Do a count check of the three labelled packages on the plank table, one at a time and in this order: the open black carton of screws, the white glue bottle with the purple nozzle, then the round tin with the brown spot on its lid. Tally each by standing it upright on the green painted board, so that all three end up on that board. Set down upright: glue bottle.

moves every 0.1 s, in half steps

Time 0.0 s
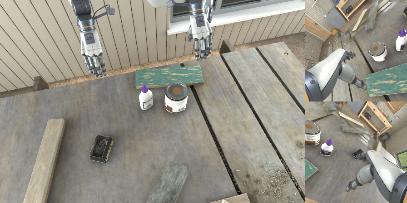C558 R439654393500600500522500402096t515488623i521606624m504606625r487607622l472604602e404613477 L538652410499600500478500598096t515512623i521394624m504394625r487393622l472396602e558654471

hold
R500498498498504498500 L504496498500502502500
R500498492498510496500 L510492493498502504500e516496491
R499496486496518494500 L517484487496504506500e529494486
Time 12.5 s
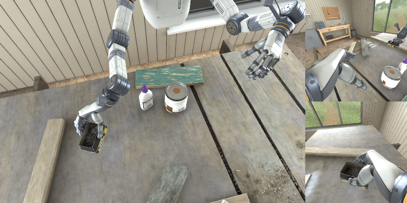C558 R434670321488579440402500519057t515509625i521578625m503584626r487583622l472582609e458641413 L580639374440579489515525595096t515512623i521394624m504394625r487393622l472396602e593651447

R500462502e500466500 L502466502e498466502
R500458502e500462500 L502462502e500462502
R502458500e500460500 L500460500e500460502
R502456500e500460500 L500460500e500462500
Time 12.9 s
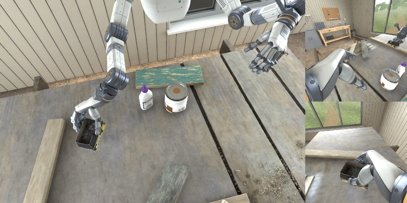C558 R434662321488579440402500519057t515509625i521578625m503584626r487583622l472582609e458633413 L580631374440579489515526595096t515512623i521394624m504394625r487393622l472396602e593643448

R500460502t499526496l501497501e498464500 L500464500e498464500
R500458502e498462500 L500462502e498464502
R500460502e500462500 L500462502e500462502
R500458500l500499500e500460500 L500460500e500462502
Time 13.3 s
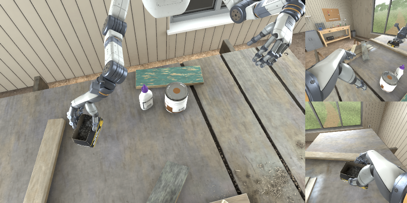C558 R434654321488579440402500519057t515509625i521578625m503584626r487583622l472582609e458625413 L580623374440579489515525595096t515512623i521394624m504394625r487393622l472396602e593635448

R500458500e500462500 L502462500e500462500
R500458500e498462500 L502462502e500464500
R502462502e498464500 L500464502e498466502
R500468502e500466502 L500470502e498468504
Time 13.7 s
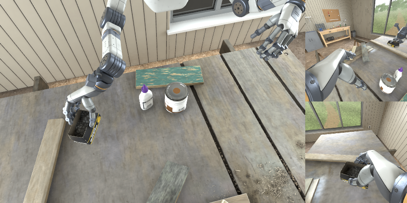C558 R434646321488579440402500519057t515509625i521578625m503584626r487583621l472583609e458617413 L581615374440579489515526595096t515512623i521394624m504394625r487393622l472396602e593627448

R500476502e500472502 L500478500e498474504
R500486502e502484502 Le498486502
Re500494500
hold
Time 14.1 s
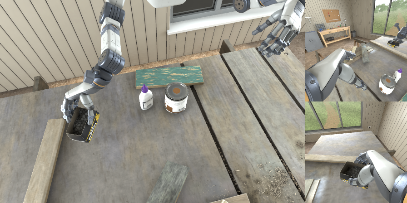C558 R434643321488579440402500519057t515509625i521578625m503584626r487583621l472583609e458613413 L580612374440579489515525595096t515512623i521394624m504394625r487393622l472396602e593624448

hold
hold
R501500514498494500500
R502508530498490500500
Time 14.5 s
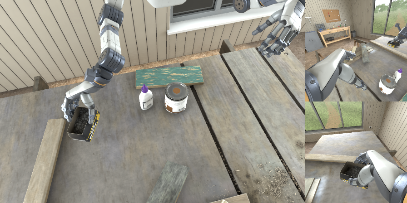C558 R434644323490578439401500516057t515509625i521578625m503584626r487583621l472583609e456615414 L581612374440579489515525595096t515512623i521394624m504394625r487393622l472396602e593624448

R499518548498484500500
R501520558498478500500 L500498502
R502524572498472500500
R503528584498468500500
